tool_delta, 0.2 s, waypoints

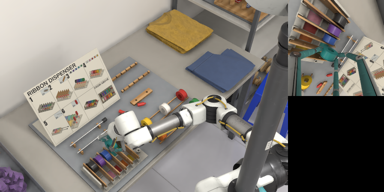R -169 1335 921, -35 87 34, -63 -49 61, 42, tips 0 -60 199, 10 6 199, -9 6 199. Base. Camera 1449, 0 75 66, 100 0 0

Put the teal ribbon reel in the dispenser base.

R500499502500500500486t500506500i499497500m501496500 B500500500
